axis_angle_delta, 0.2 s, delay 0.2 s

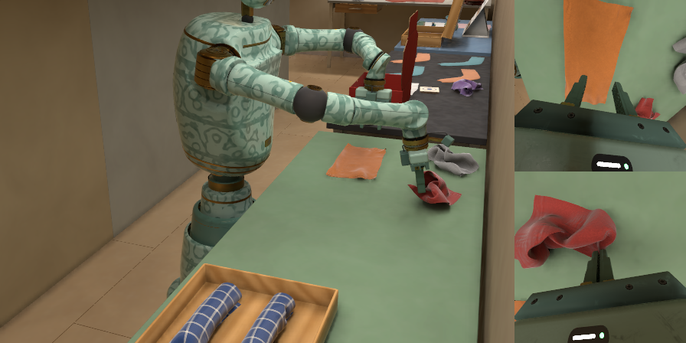R 662 -156 857, 20 3 -98, 20 -98 1, 2. L 463 151 927, 0 -8 -100, 100 -2 0, 47. Base. Camera 751 -1709 1512, -32 87 -38, 94 35 0

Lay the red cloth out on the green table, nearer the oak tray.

right position: -1.2 -0.7 5.2; rotation: -0.13 0.43 0.89 6.1; gripper: 0.2
left position: 0.0 -0.3 0.6; rotation: -1.00 0.04 -0.01 6.1; gripper: 5.0
base: 0.0 0.0 0.0
